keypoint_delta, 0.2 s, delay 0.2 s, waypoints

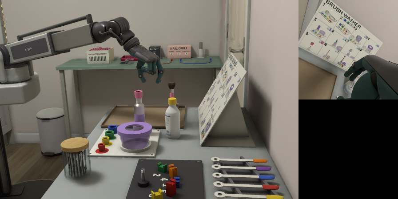R -4 279 1251, 3 100 0, 93 -3 -36, 44, tips 15 18 122, 24 77 123, 6 77 123, -9 31 77, -18 32 67. Base. Camera 466, -1 28 96, 100 4 0

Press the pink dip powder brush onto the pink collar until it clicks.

R539510600502500500502500500t500500500i499501500m500500500r499500500l500501503 B500500500
